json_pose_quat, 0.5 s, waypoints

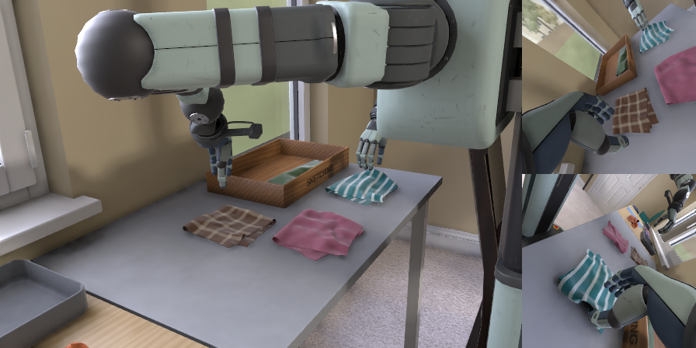R 331 -422 802, 1 3 -100, 9 100 3, 44, tips 13 12 105, 18 68 105, 3 69 105, -11 69 102. L 428 94 912, 5 -8 -100, -54 84 -9, 40, tips 12 -13 104, 18 -66 105, 3 -65 106, -10 -66 102. Base. Camera -142 781 1223, 54 -77 -33, -83 -56 -4
{"right": {"position": [0.331, -0.422, 0.802], "rotation": [0.005, 0.047, 0.999, 0.016], "gripper": 0.044, "thumb": [0.013, 0.012, 0.105], "index": [0.018, 0.068, 0.105], "middle": [0.003, 0.069, 0.105], "ring": [-0.011, 0.069, 0.102]}, "left": {"position": [0.428, 0.094, 0.912], "rotation": [0.011, -0.279, 0.959, -0.044], "gripper": 0.040, "thumb": [0.012, -0.013, 0.104], "index": [0.018, -0.066, 0.105], "middle": [0.003, -0.065, 0.106], "ring": [-0.010, -0.066, 0.102]}, "base": [0.000, 0.000, 0.000]}

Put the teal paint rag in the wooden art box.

{"right": {"position": [0.329, -0.425, 0.799], "rotation": [0.005, 0.046, 0.999, 0.015], "thumb": [0.013, 0.011, 0.104], "index": [0.018, 0.069, 0.105], "middle": [0.003, 0.068, 0.105]}, "left": {"thumb": [0.012, -0.013, 0.105], "ring": [-0.010, -0.067, 0.102]}, "base": [-0.001, 0.000, 0.000]}
